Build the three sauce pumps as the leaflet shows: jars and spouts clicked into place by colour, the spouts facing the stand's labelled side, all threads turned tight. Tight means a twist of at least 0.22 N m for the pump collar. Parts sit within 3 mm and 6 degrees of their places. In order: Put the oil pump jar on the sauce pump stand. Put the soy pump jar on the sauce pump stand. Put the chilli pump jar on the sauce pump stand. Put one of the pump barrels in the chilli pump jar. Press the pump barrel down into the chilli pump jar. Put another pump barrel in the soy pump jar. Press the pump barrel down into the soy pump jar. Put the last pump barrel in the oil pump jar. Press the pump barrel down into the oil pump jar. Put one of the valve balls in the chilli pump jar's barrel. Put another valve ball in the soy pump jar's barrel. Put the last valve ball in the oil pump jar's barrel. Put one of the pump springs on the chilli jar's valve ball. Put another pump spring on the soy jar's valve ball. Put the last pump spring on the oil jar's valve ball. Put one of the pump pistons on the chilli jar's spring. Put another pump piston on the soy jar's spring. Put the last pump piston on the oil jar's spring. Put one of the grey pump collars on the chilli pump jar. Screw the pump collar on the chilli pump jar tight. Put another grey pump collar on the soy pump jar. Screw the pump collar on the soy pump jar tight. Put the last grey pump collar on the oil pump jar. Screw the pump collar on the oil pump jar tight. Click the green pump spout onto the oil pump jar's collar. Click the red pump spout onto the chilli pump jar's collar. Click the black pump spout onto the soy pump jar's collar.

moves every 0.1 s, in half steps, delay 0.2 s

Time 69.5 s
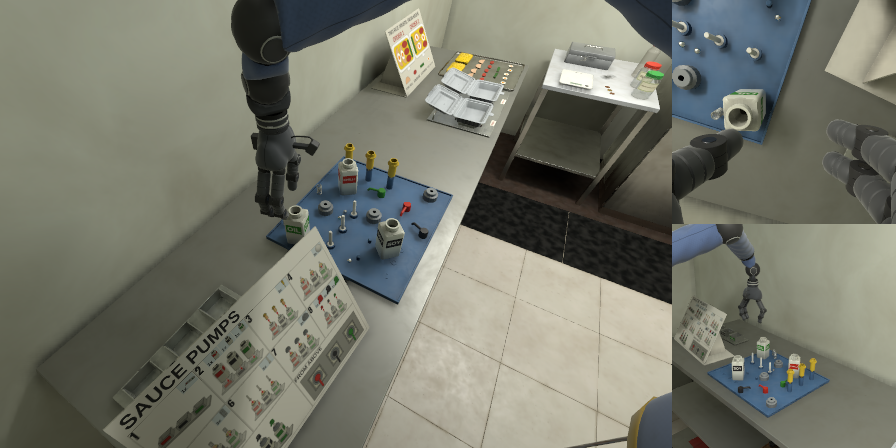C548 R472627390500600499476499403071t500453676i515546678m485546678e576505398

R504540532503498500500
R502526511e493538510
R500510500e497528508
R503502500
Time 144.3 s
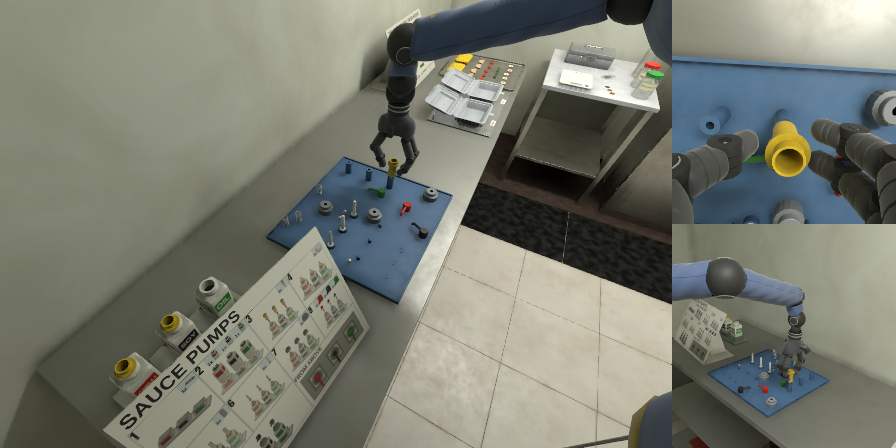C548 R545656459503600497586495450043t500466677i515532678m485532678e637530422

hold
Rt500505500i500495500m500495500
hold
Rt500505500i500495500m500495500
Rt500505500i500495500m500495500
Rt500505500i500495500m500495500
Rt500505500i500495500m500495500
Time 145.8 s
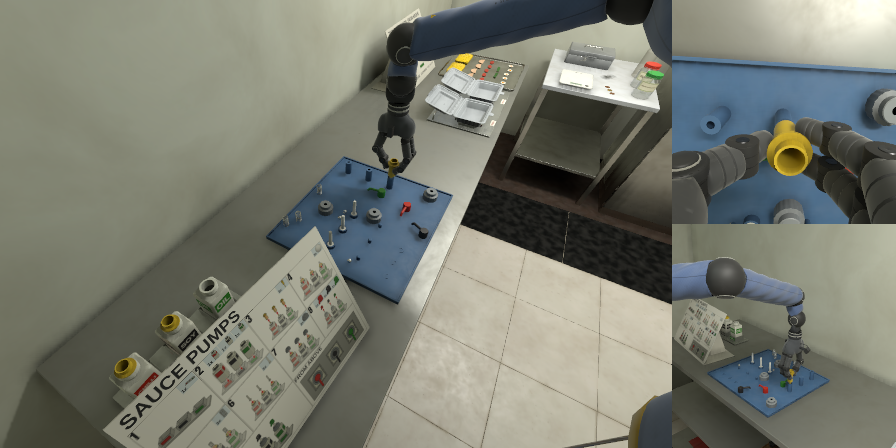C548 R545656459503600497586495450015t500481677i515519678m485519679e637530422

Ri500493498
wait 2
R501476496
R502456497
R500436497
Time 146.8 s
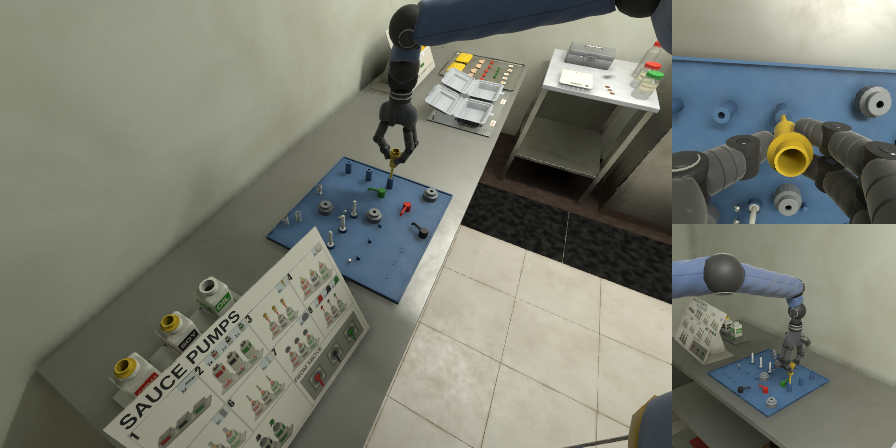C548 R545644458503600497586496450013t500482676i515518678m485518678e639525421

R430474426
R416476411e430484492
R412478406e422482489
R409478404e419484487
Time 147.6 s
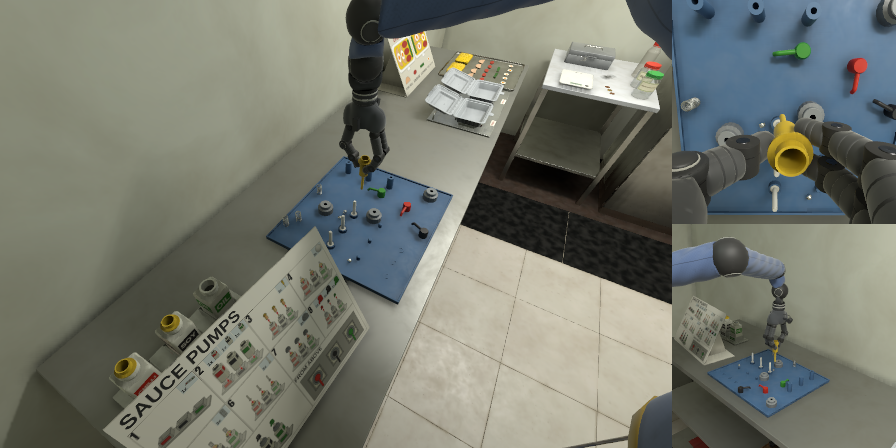C548 R515634427504600497586495450013t500482676i515518678m485518678e613517416

R409480404
R411480405500500500500
R409480406e403492461
R409482404e399472448
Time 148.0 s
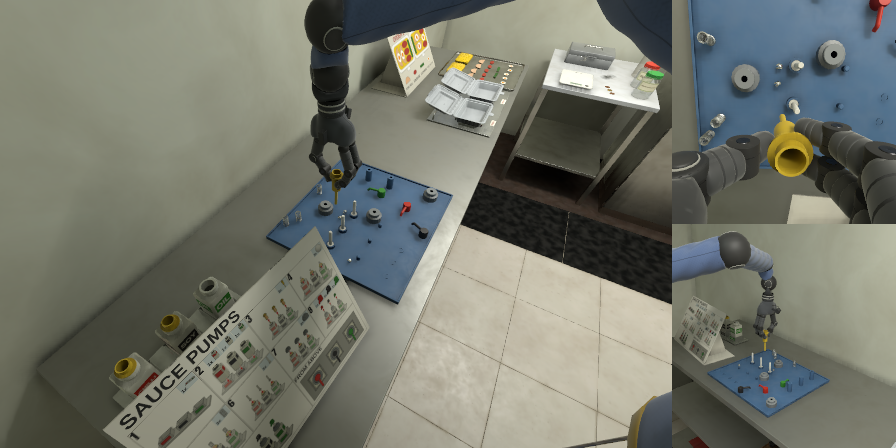C548 R495631408504600497586495450013t500482676i515518678m485518678e594515410

R409482404e400466441
R411480405e404478442
R411482405
R411482405
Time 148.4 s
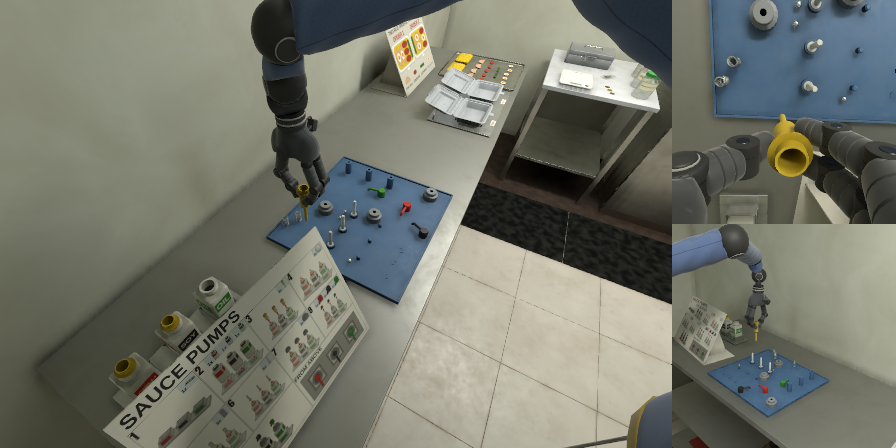C548 R476628389505600497586494450013t500482676i515518678m485518678e574508398

R411484405500500500500
R409482404
R409482404e408504422
R412484406e412486410
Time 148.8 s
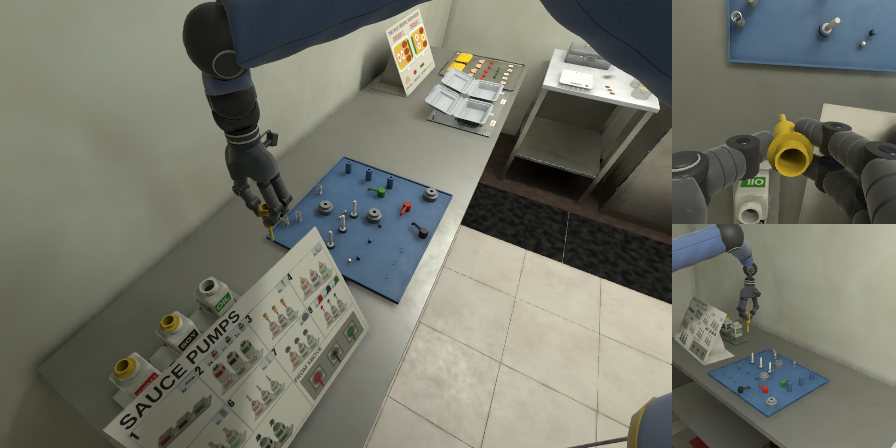C548 R457625369505600496586494450013t500482676i515518678m485518678e555509385

R417488409e415486405
R428490422e427500419
R443496438e442516440
R462502461499500502500e460518459
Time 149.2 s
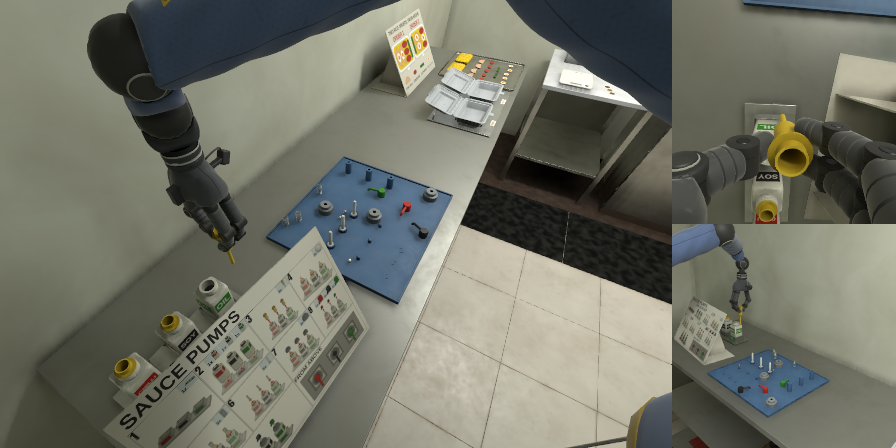C548 R439622350505600497586494450013t500482676i515518678m485518678e538506367

R477506474
R490504486
hold
hold
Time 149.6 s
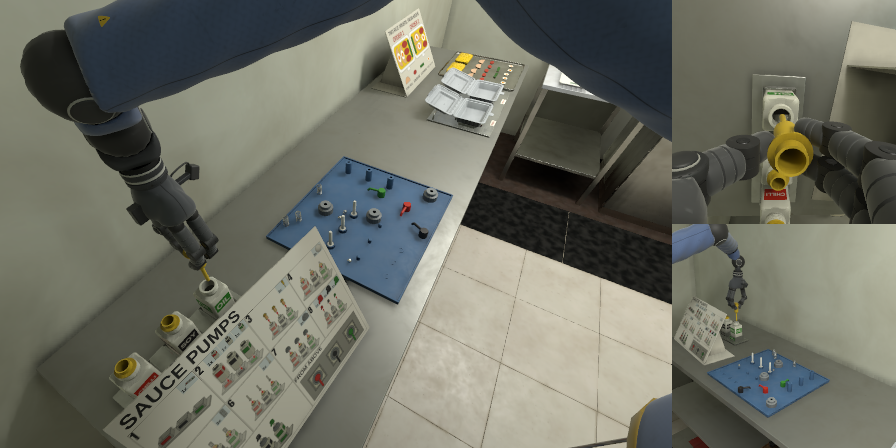C548 R431623343505600496586493450013t500482676i515518678m485518678e533508361

hold
hold
hold
hold
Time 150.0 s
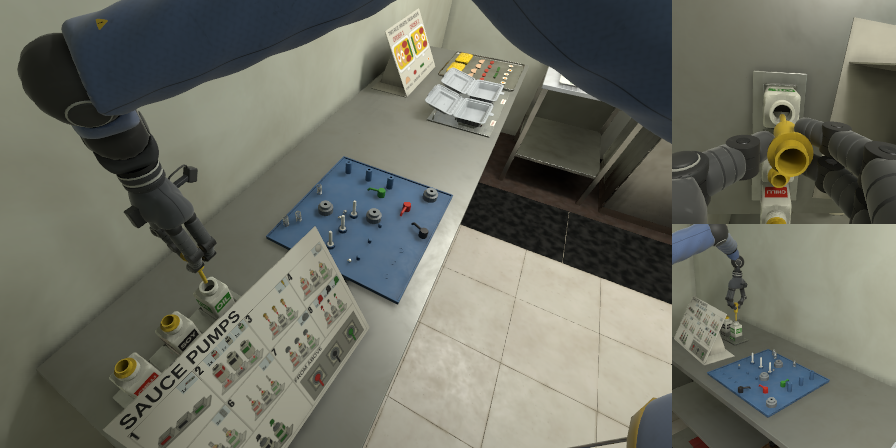C548 R431623343505600496586494450013t500482676i515518678m485518678e533508361

R502498497
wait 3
R502516497501500498500
R502536497
R501554496
R500558497
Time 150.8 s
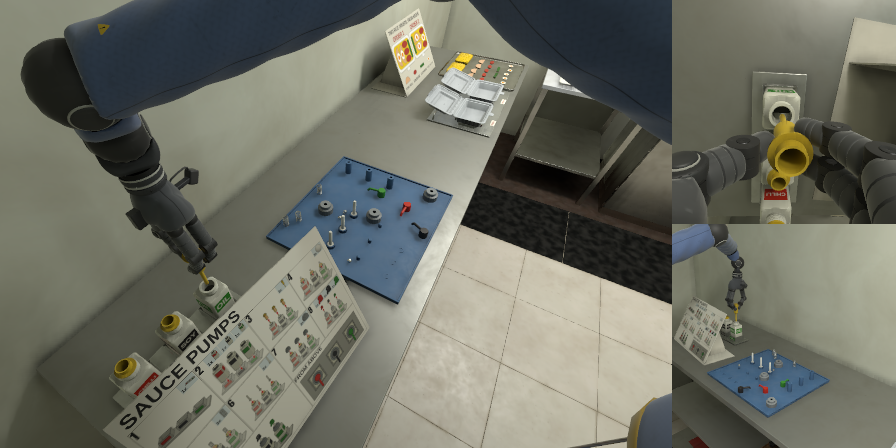C548 R431627343506600496586493450013t500482676i515518678m485518678e532510361

R501550498
R501532498
R502514497
hold
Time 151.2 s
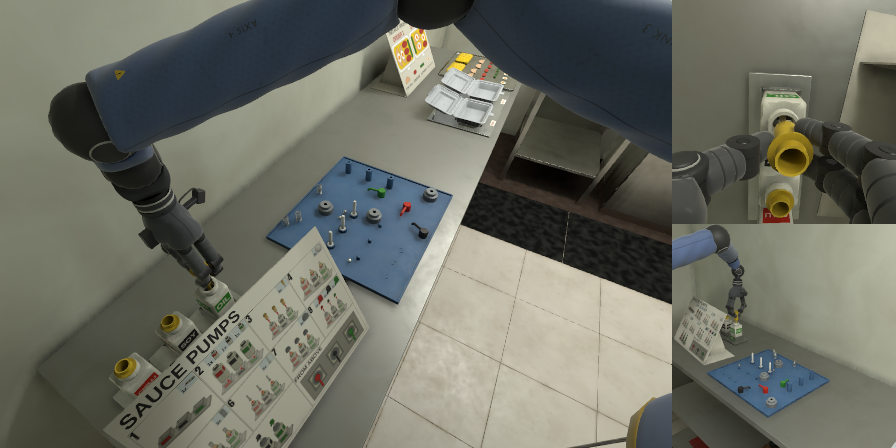C548 R431637343506600496586493450013t500482676i515518678m485518678e530517362

hold
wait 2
R501500498
R501502498
R500504497
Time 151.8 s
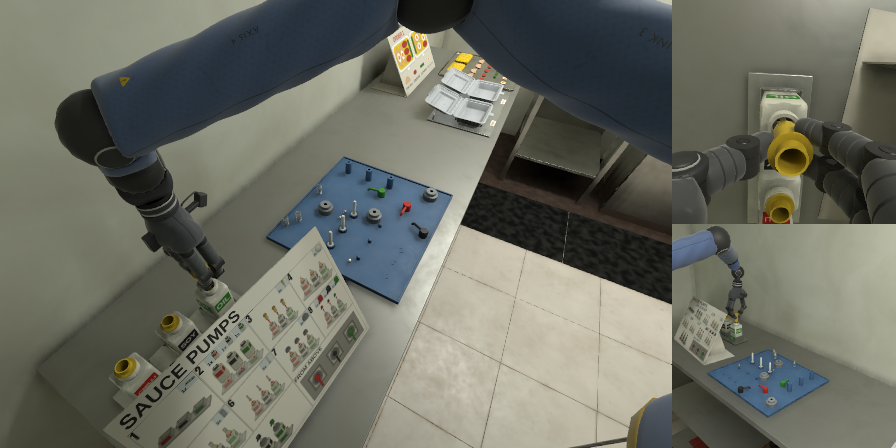C548 R431638343506600496586493450013t500482676i515518678m485518678e530517362

R500504497
R501506496
R502510497
R502516497
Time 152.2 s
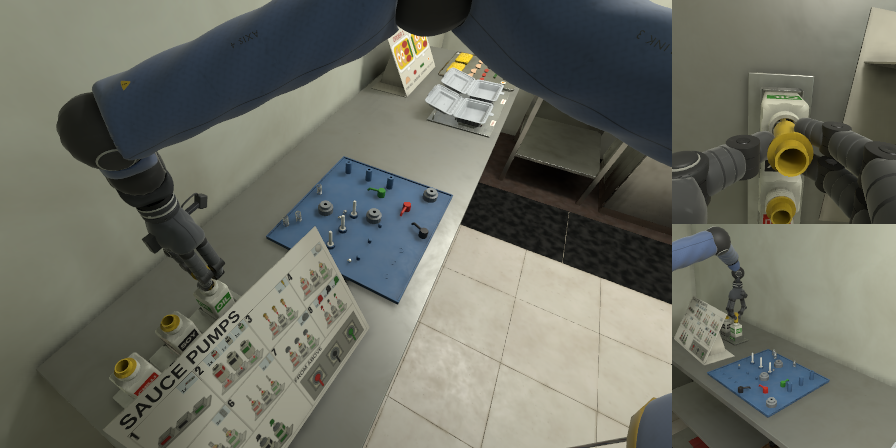C548 R431640343506600496586493450013t500482676i515518678m485518678e530518362

R501518498
R501516498
R501512496
R501506496
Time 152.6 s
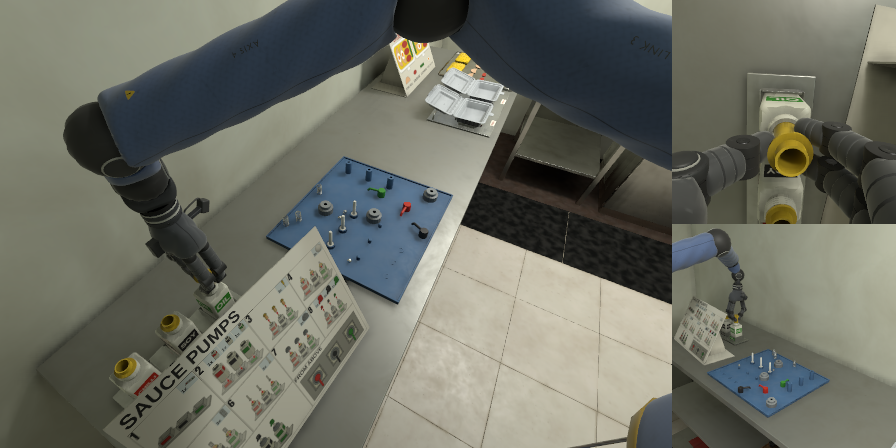C548 R431643343506600496586493450013t500482676i515518678m485518678e529521363

hold
R501496498
hold
Rt500506498i500494498m500495498
R501500498t500502499i500498499m500498499
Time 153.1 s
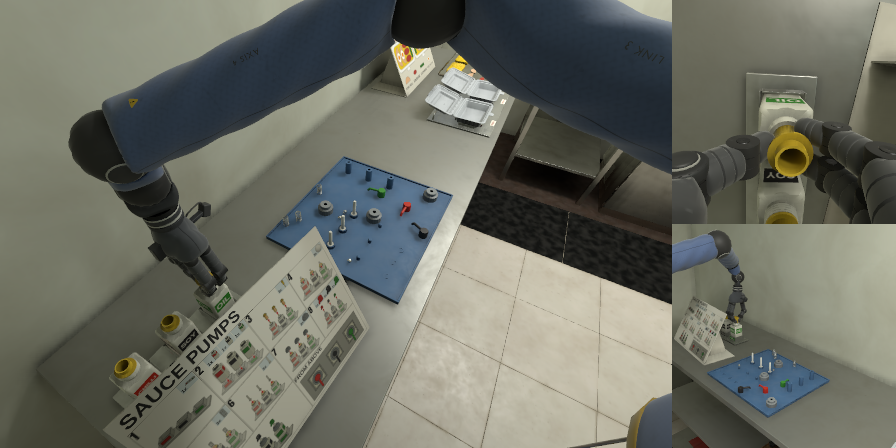C548 R431645343506600496586493450013t500482676i515518678m485518678e529521363

R501502498t500499500i500501500m500501500
R502504497t500498500i500502500m500502500
R501506496t500497500i500504500m500504500
R501508496t500496500i500505501m500505501
Rt500487500i500515501m500515501
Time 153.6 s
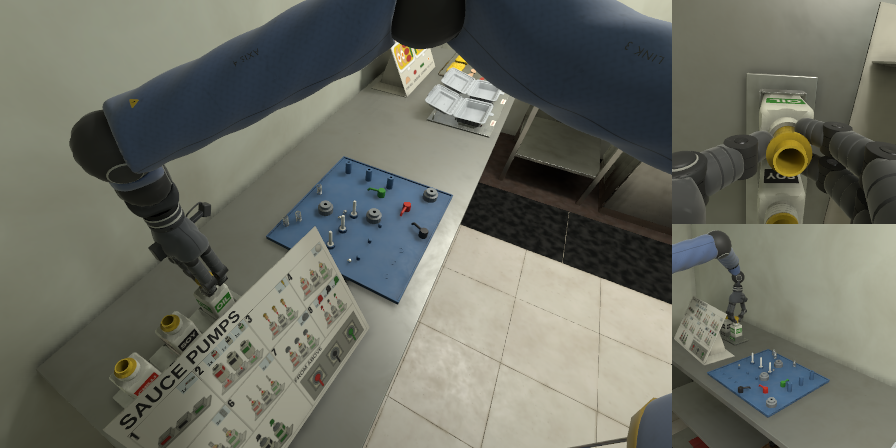C548 R431645343506600496586493450016t500479676i515518677m485518677e529522363

R502496497t500488500i500519501m500519501
R502480497i500520501m500520501
R502460497i500508501m500508501
R502448497i500499500m500499500
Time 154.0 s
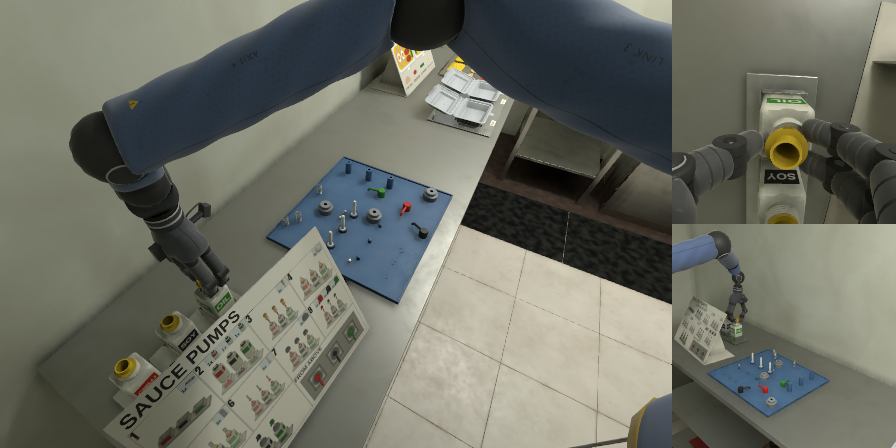C548 R431645343506600496586493450043t500467676i515532678m485532678e529521363

R502456497i500496500m500496500e501474488
R502470497i500496500m500496500e496484488
R501484496e494498491
hold
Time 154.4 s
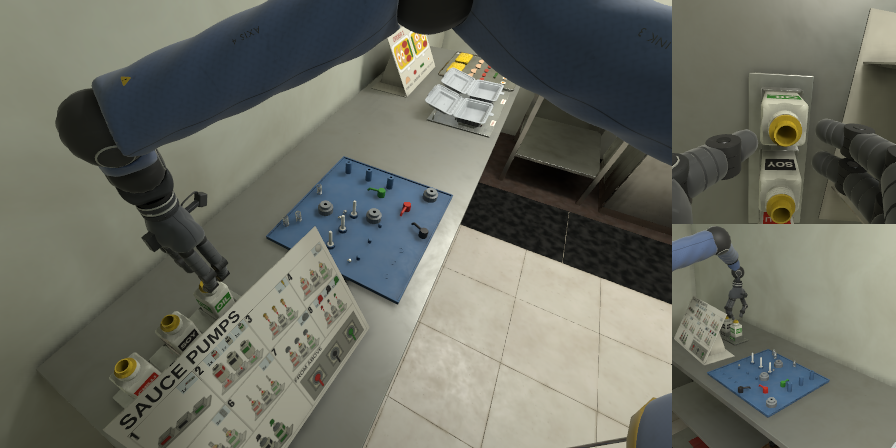C548 R431637343505600496586494450047t500466676i515535678m485535678e531515362

hold
R501498498
hold
Rt500491503i500508503m500508503
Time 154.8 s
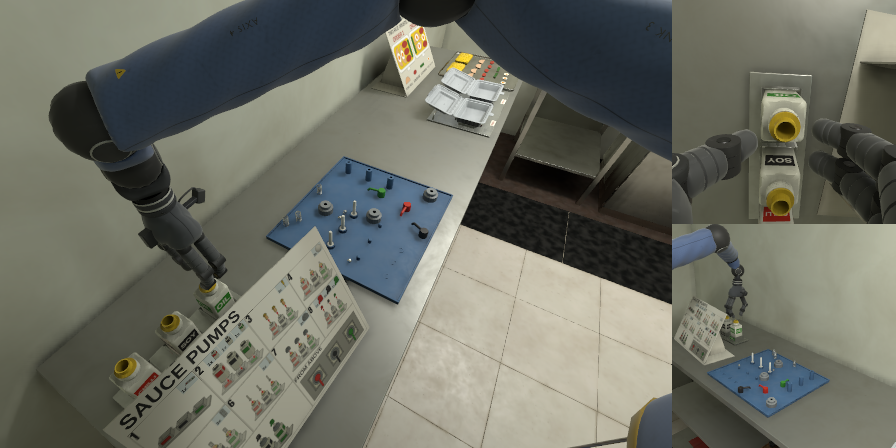C548 R431636343506600496586493450045t500466676i515533678m485533678e531515362

Rt500475506i500523504m500523504
Rt500454503i500542503m500542503
Rt500454497i500543498m500543498
Rt500471495
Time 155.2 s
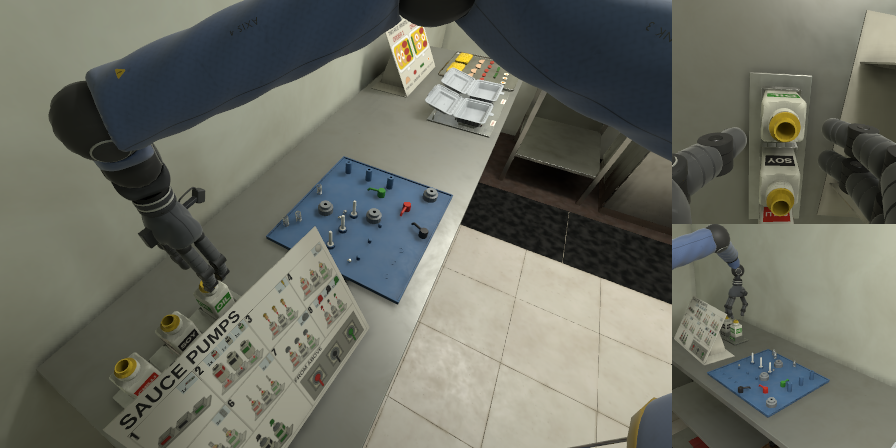C548 R431636343506600496586493450095t500439683i515557683m485557683e531515362

Rt500485496i500518496m500518496
Rt500493498
hold
R503496500t500505500i500496500m500496500
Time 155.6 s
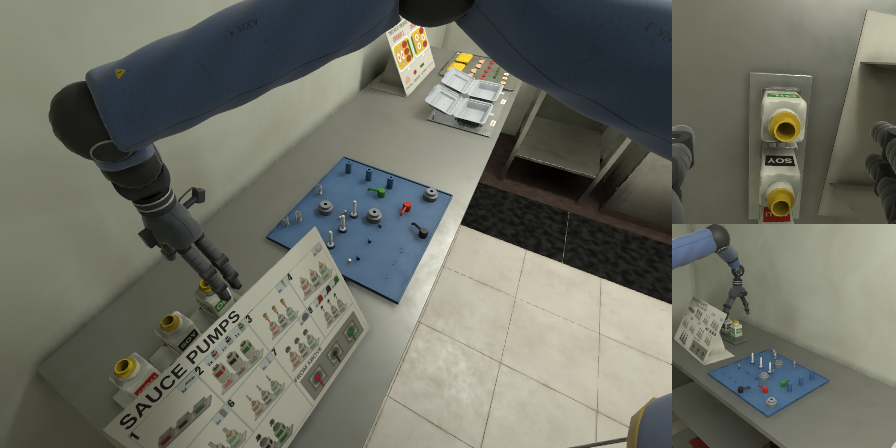C548 R431636343506600496586493450152t500408677i515590679m485589678e531515362

R509494509502502501500t500513500i500488500m500488500
R516490519502506501500
R526492533502512501500t500509499i500490499m500490499
R532498542500516500500t500507499i500490499m500490499
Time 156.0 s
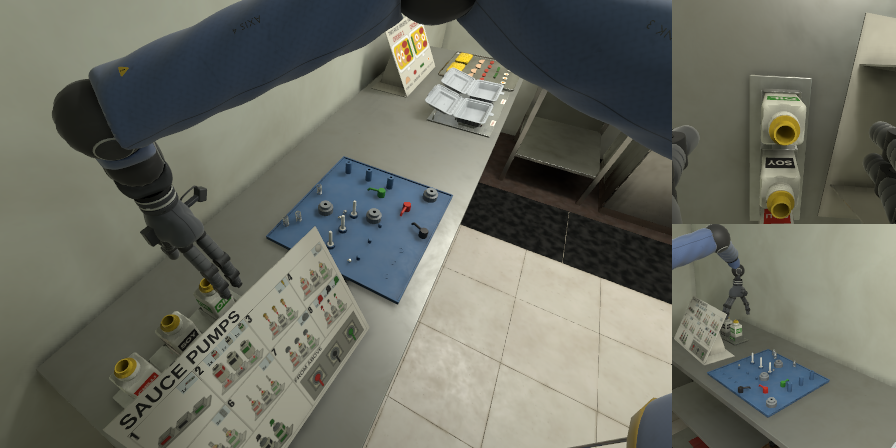C548 R432635345505600497585494448139t500418677i515579679m485579679e533514364

R535504547501518498500t500507500i500489500m500489500
R534506546503520500500t500507500i500489500m500488500
R532508545503522500500t500507500i500488500m500488500
R532508545502522501500t500507500i500489500m500488500
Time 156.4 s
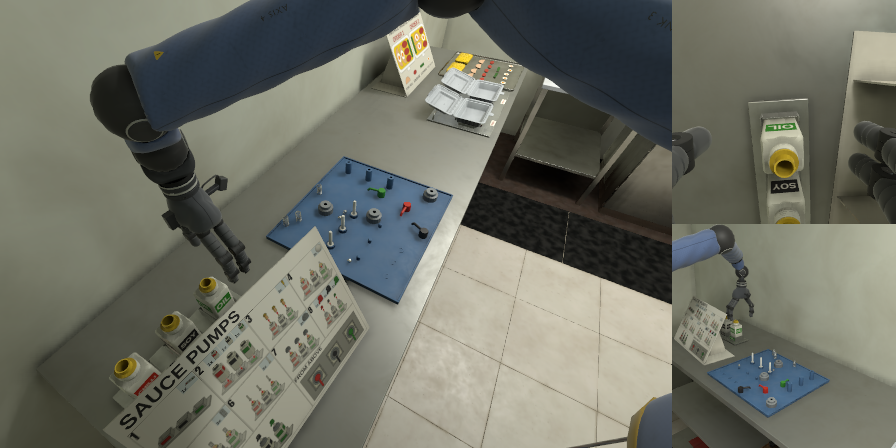C548 R439636355505600497578495438117t500427677i515567678m485566678e539515372

R534508546502524501500t500508500i500488500m500488500
R535510547503526500500t500508500i500488500m500488500
R536512543503526500500t500509500i500488496m500488495
R537510541503528500500t500509499i500488490m500488489e531512532
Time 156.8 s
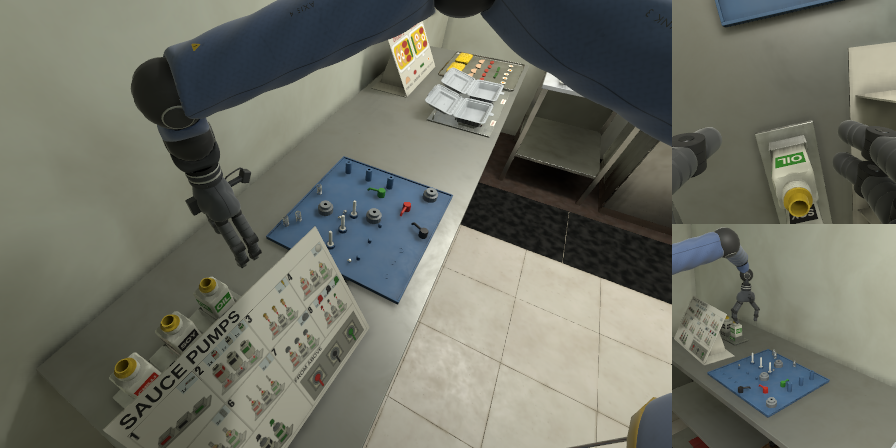C548 R446638365504600498566496425092t500437677i515552678m485551678e546518381

R541508539502528501500t500510499i500487483m500487483
R543508536502528501500t500509500i500489486m500489487
R547510534502530501500t500512492i500489492m500489493
R550512530503530500500t500512488i500490498m500490498
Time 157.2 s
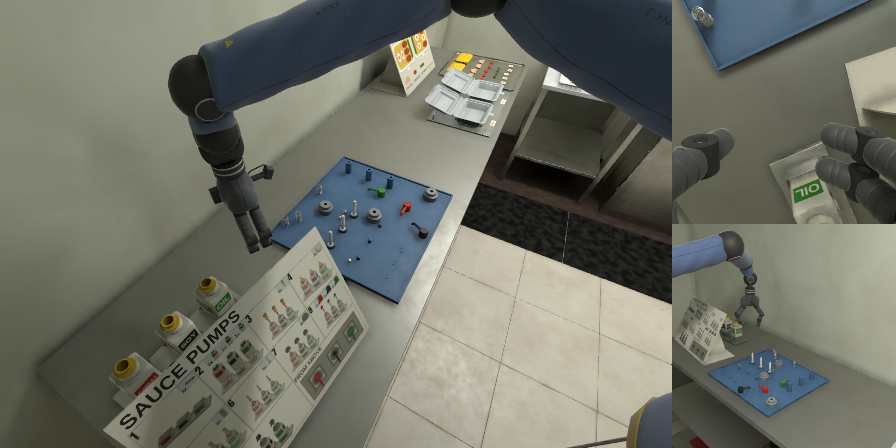C548 R454641374503600498549497413063t500448676i515534662m485534662e555520389

R550512526503530500500t500512484i500489500m500489500
R552512520502530501500t500511489i500495500m500495500
R556512515502530501500t500509494i500495500m500496500
R558512514502530501500t500507499e546512532
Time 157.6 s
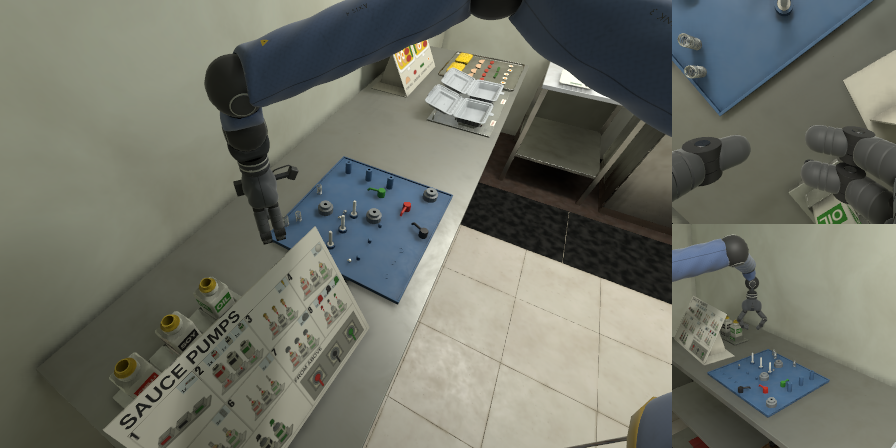C548 R464644380502600499529498404035t500465660i515523660m485522660e565523397

R557510509502530501500t500505500i500498500
R558508504502530501500t500506500
R559510500500530500500t500503500i500499500
R558510497500530500500t500505499i500496499m500497499
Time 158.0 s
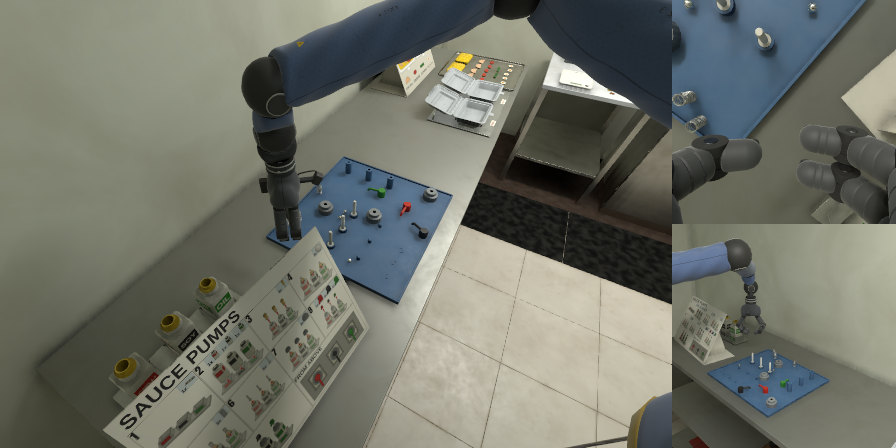C548 R476647383501600500507500400025t500473658i515521660m485521660e576524404

R560512496502528501500t500501500i500499500m500499500
R558512494502526501500t500504499i500498499m500497499
R558512494500526500500t500502500i500502500m500501500
R556516493500526500500e541514519
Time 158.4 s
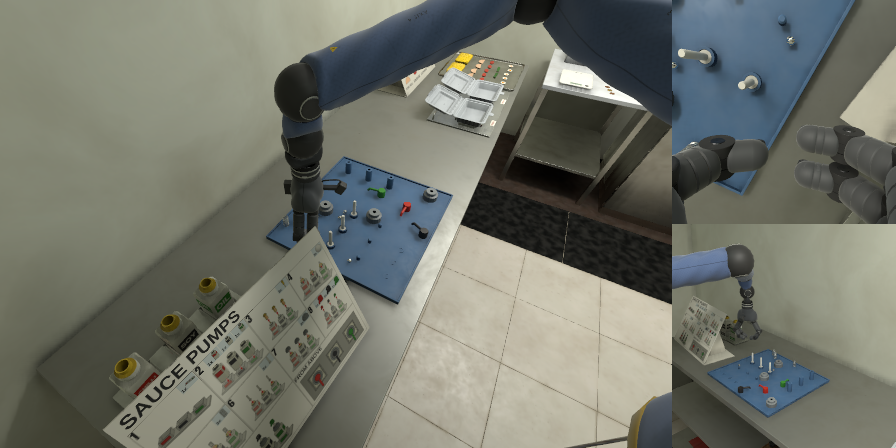C548 R488650382500600501487501401019t500477658i515519660m485519660e586528410

R555520492500524500500t500500501m500502501
R553524494500522500500
R551530494500522500500
R545538495500520500500
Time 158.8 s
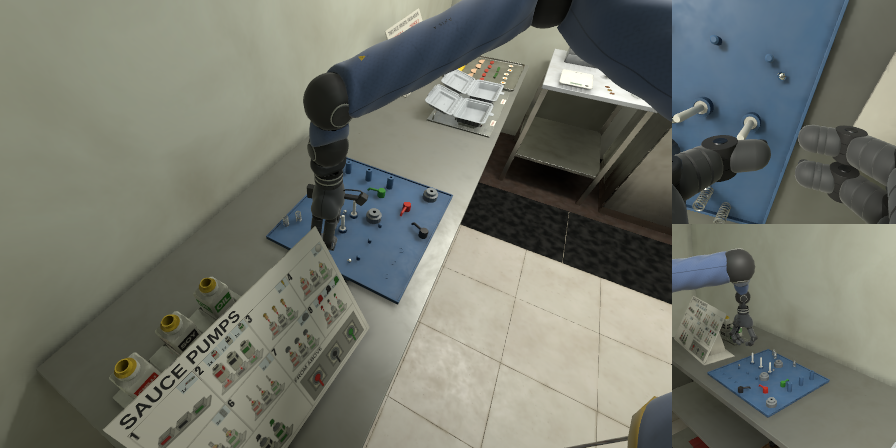C548 R500655381500600501469501405020t500478659i515520660m485520660e595531414

R535544495500518500500
R526544494500516500500
R515538496502512501500
R507526497502506501500
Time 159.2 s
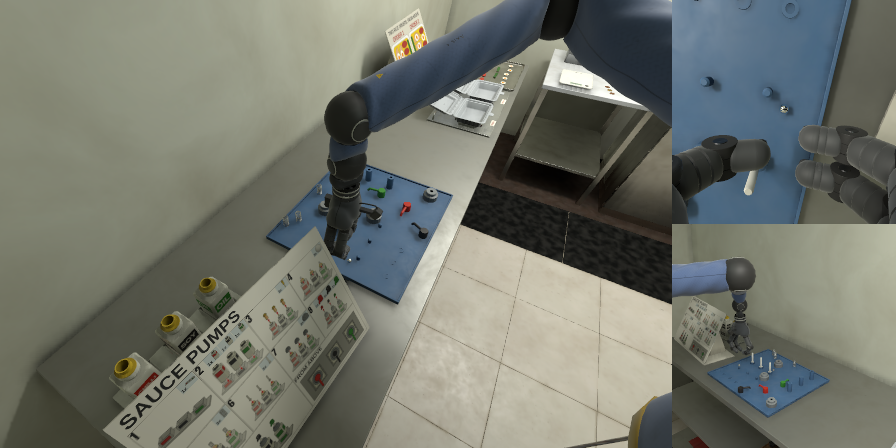C548 R507664381500600501457501410020t500478659i515520660m485520660e600537417

R502512497500502500500
hold
hold
R501496498
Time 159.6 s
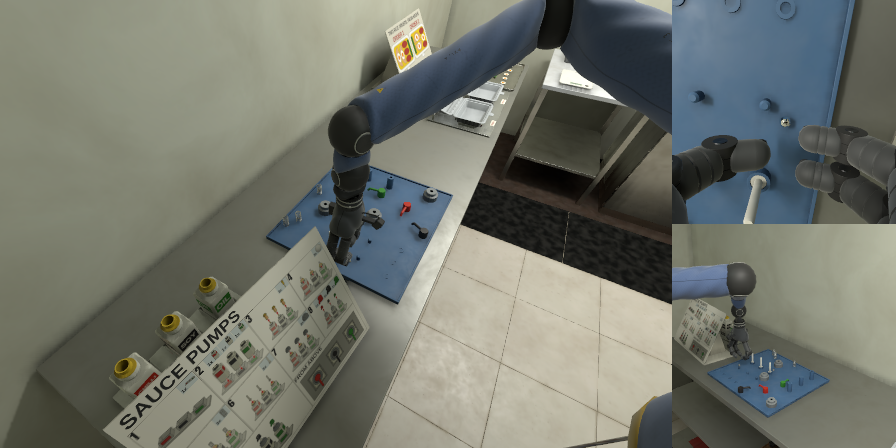C548 R508668381500600501454501411020t500478659i515520660m485520660e600539417

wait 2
R502512497e496506499
R503526495e497512500
R503540495e494524501
R502544497e496530502
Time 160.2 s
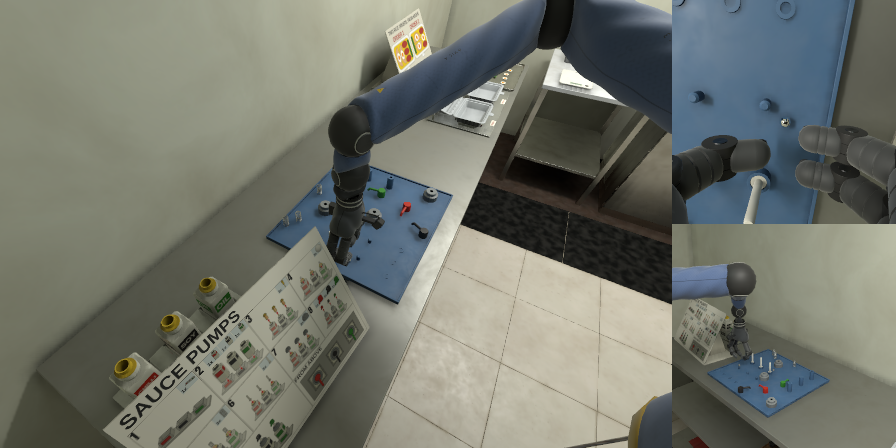C548 R509670381500600501454501411020t500478659i515520660m485520660e600540417

R502534497e494524501
R502524497e499518502
R501508496499500502500e500510500
R501502496
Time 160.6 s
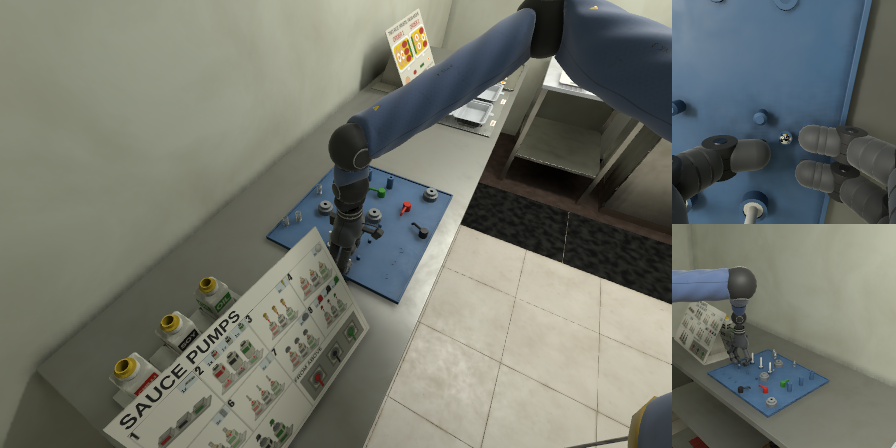C548 R509678381500600501454501411020t500478659i515520660m485520660e598544417

hold
hold
Rt500505500i500496500m500496500
Rt500506500i500495500m500495500
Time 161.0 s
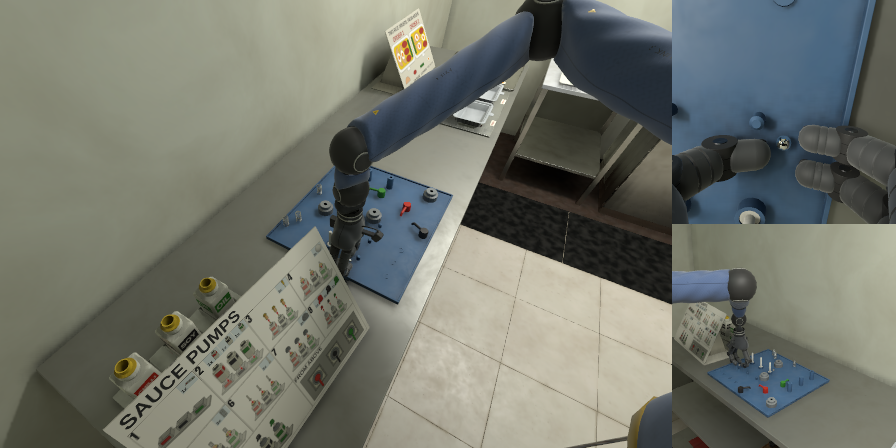C548 R509679381499600500454500411020t500478659i515520660m485520660e599545417

Rm500495500
Rt500504500i500495500m500495500
Rt500503500i500495500m500495500
Rt500503500i500495500m500495500
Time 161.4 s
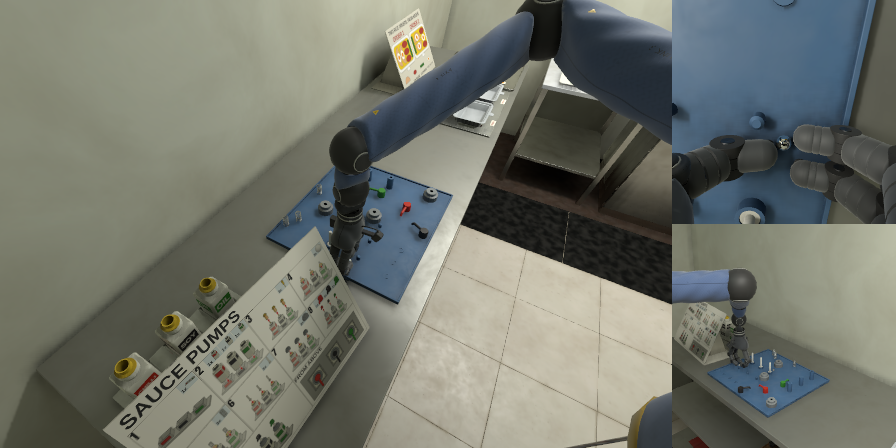C548 R509679381499600500454500411008t500484659i515515660m485515660e599545417

Rt500504500i500495500m500495500
Rt500499500i500500501m500498500
Rt500500499i500499499m500500499
Rt500500498
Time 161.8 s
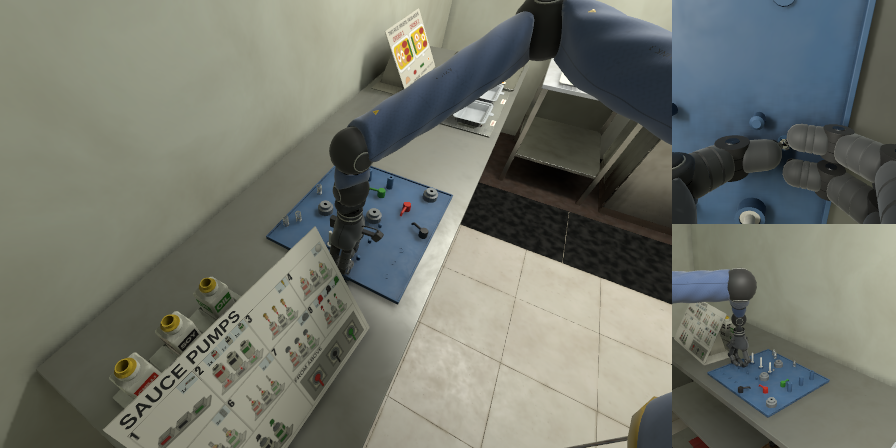C548 R509679381499600500454500411001t500487659i515512661m485509660e599545417

Rt500503499i500497499m500499500
Rm500498500
hold
hold
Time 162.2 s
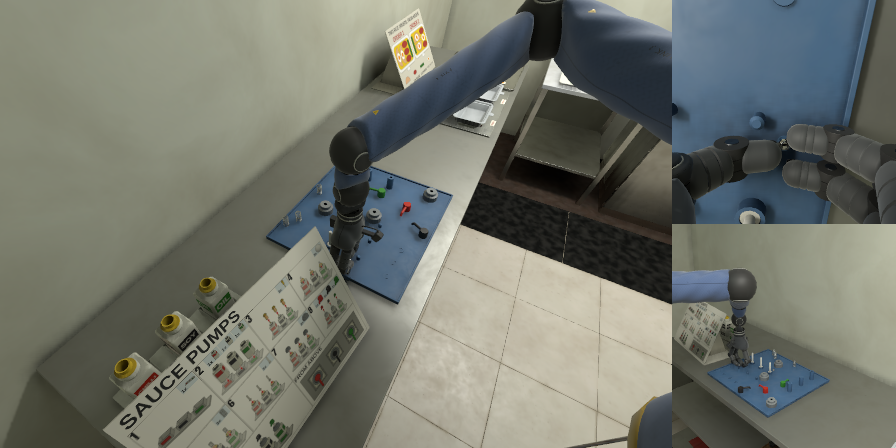C548 R509679381499600500454500411001t500487658i515511660m485509660e599545417

hold
R501478498t500501499i500497498
R500456497
R491424499
R480402501e499452494
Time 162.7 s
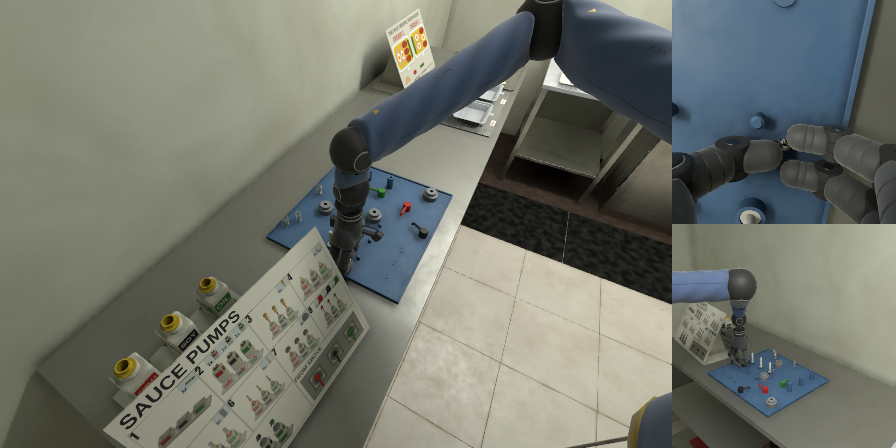C548 R509677381499600500454500411000t500487659i515511661m485508660e600543417

R457388502e480442486
R433390504e459446478
R407406503e433444467
R391422501e411430452
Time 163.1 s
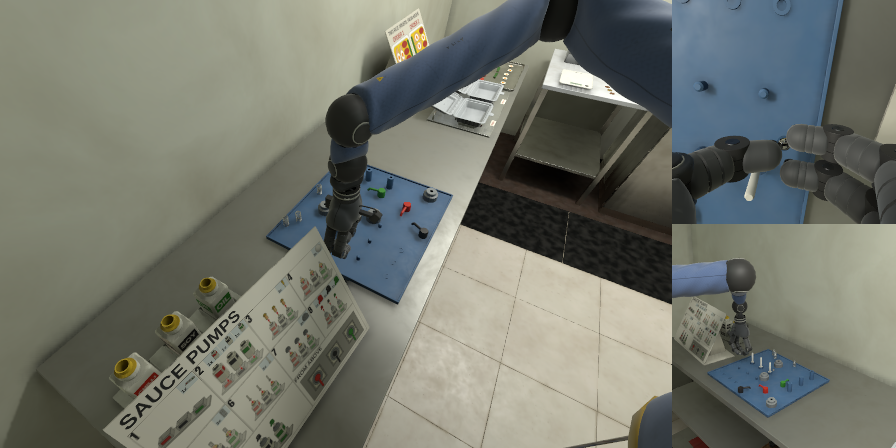C548 R503657381499600500454500411000t500487659i515511660m485508660e597532415

R383442481e396446443
R384456459
R389470436
R393478422e393500436
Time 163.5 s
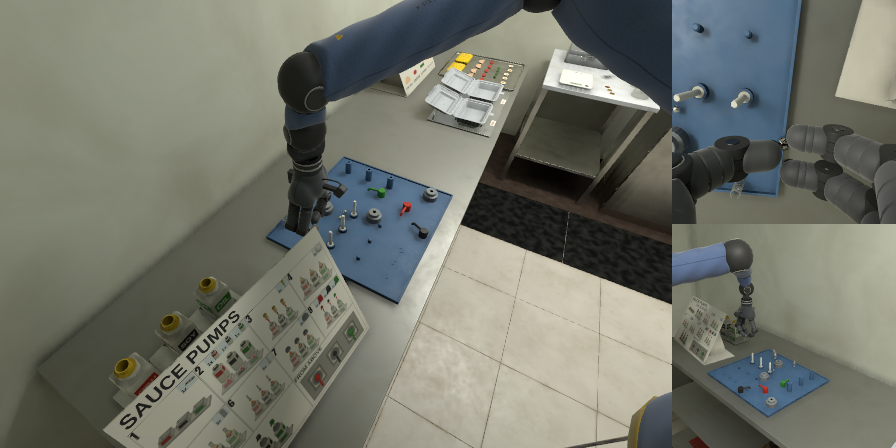C548 R480643380500600500454500411000t500487659i515511660m485508660e577521404

R400486412e395500430
R403488405e400502427
R410494399
R412496396
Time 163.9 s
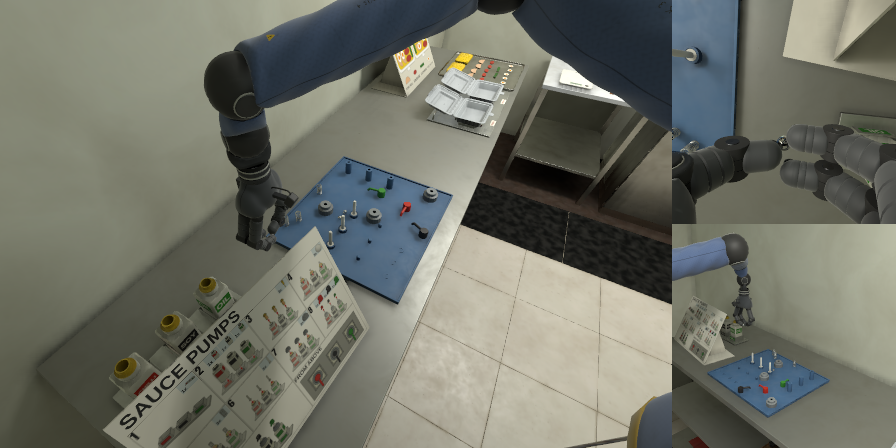C548 R458639364500600500454500411000t500487659i515511660m485508660e556520390

R416500394e409506414
R417502392e410488399
R417500392e415492395
R419500393502502501500
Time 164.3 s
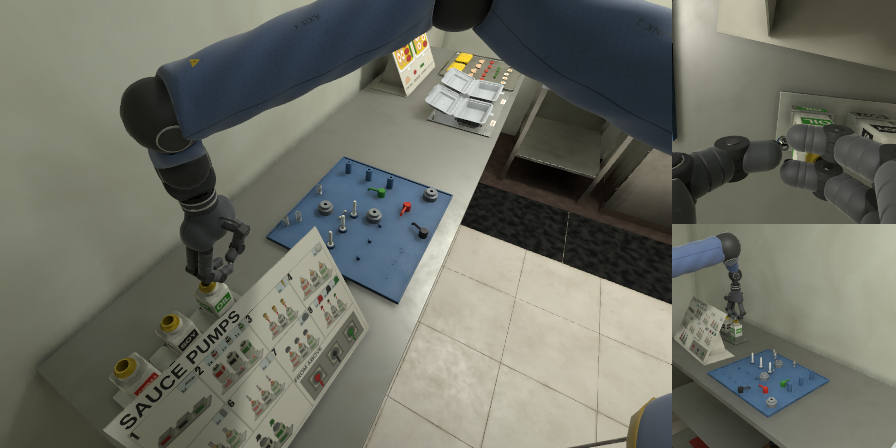C548 R439639343500600500454500411000t500487659i515511660m485508660e537519371

R419502393
R419502393
R422504398
R426506404e439530386
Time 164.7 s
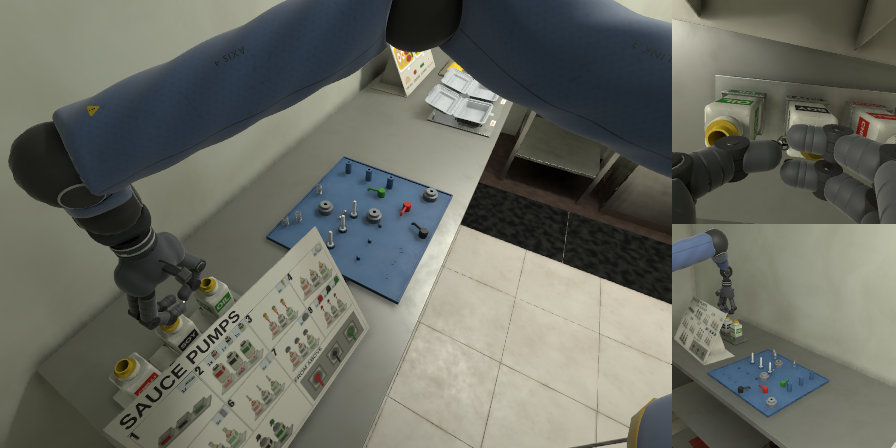C548 R422640321500600500453500412000t500487659i515511660m485508660e520523349

R440510418e449528395
R455512439
R475518465
R489518485
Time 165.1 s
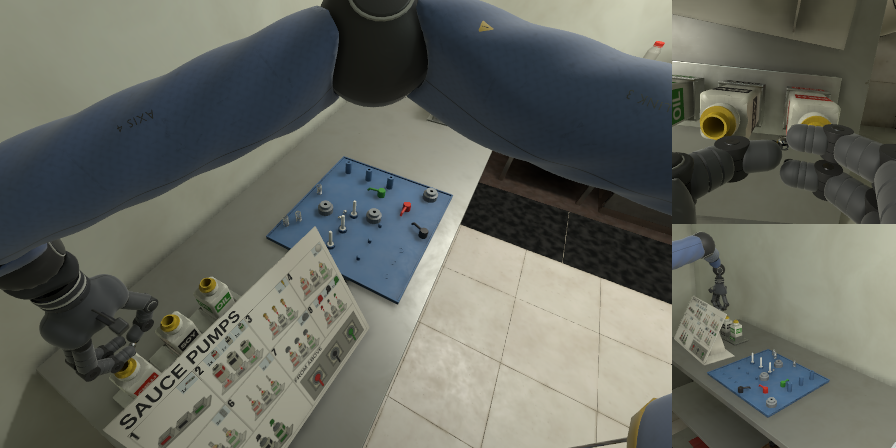C548 R408642303501600500453501412000t500487659i515511660m485508660e510528329

hold
R501502498
hold
hold
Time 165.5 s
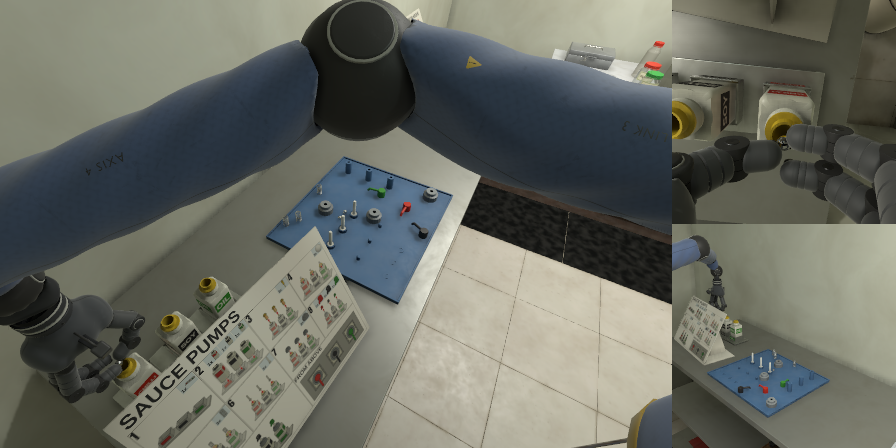C548 R405645300500600501453500411000t500487659i515511660m485508660e509530326

Rt500501500i500498499
Rt500499500i500499500
Rt500498500i500502500m500502500
Rt500497500i500503500m500503500
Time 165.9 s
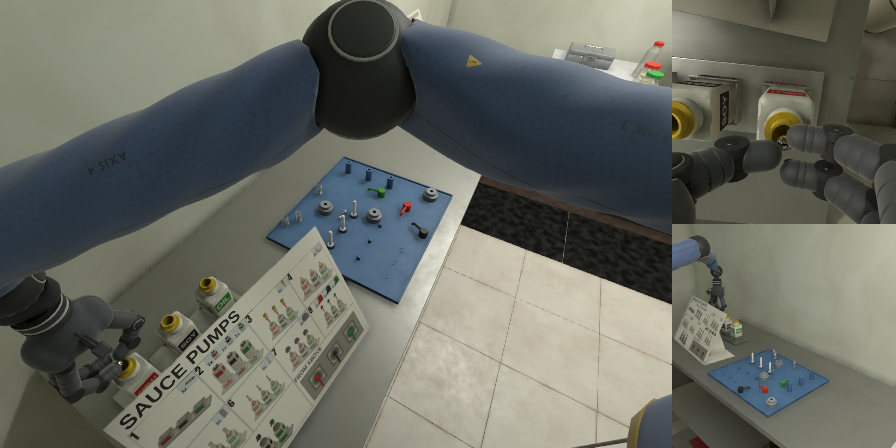C548 R405645300500600501454500411001t500487659i515511660m485508660e509530326

Rt500496500i500505500m500505500
Rt500493500i500508500m500511500
hold
hold
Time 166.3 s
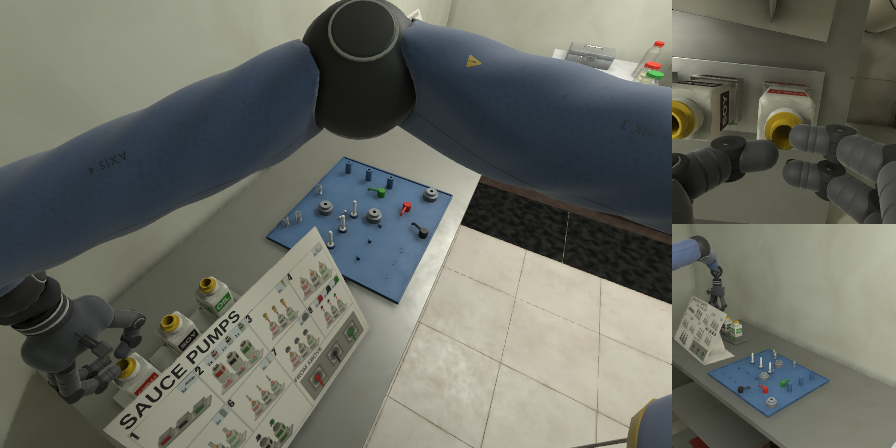C548 R405645300500600501454500411008t500483659i515515661m485512659e509530326

hold
hold
hold
R502496497
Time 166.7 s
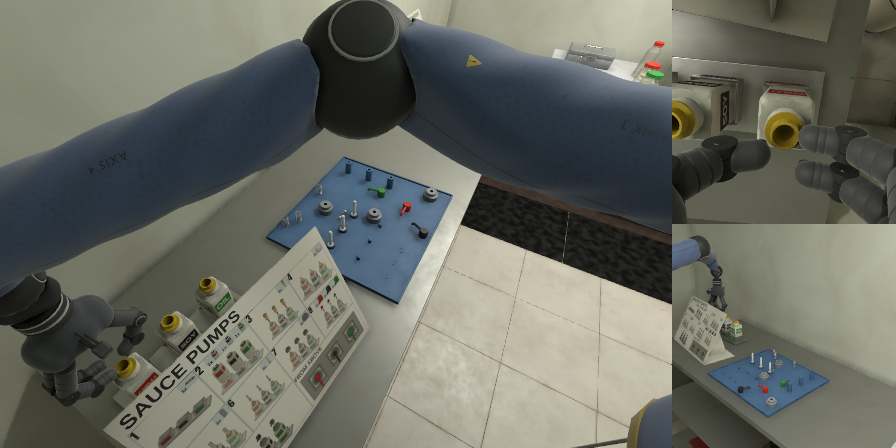C548 R405645300500600501453500411020t500478659i515520661m485520660e509530326

R504486498
R504470501
R516460516499498502500
R536462540
R558472570499498504500
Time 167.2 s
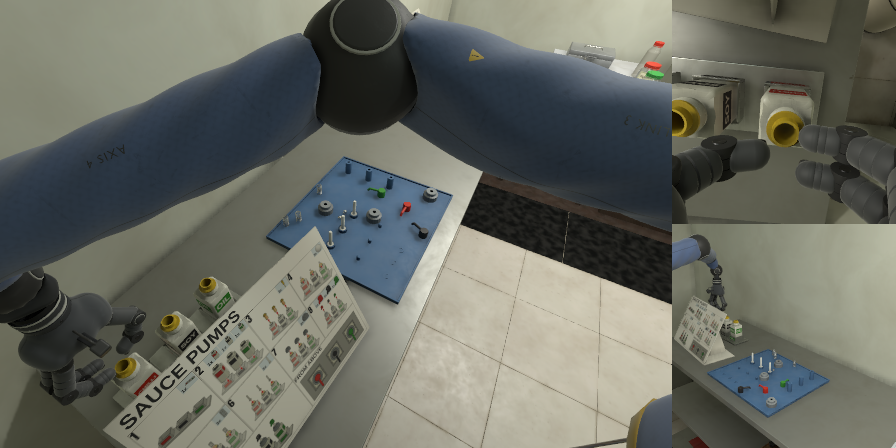C548 R405641300499600501454500411020t500478659i515520661m485520660e510527329

R573484591498496506500e562472620
R582494602498494506500
R584500603497494505500
R583504601498496506500
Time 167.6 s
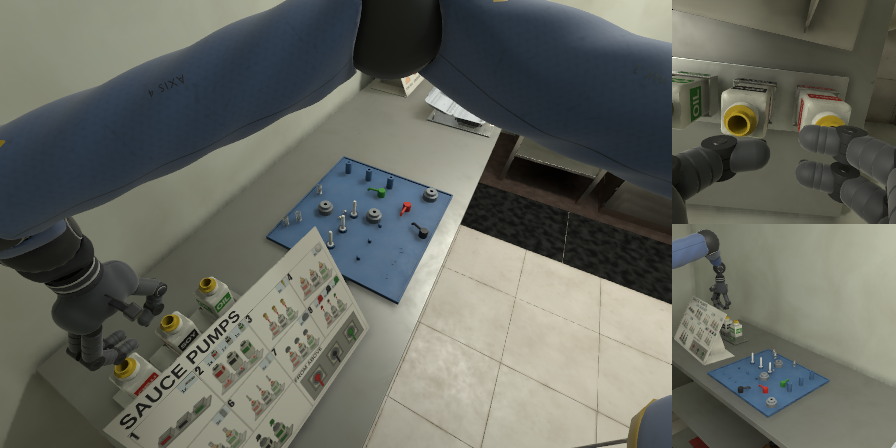C548 R417637316496600500456498410020t500478659i515520661m485520660e523520353

R582508599498494506500e586500610
R583510598498494506500e590496601
R581510599497494508500e595500597
R583510601497494508500
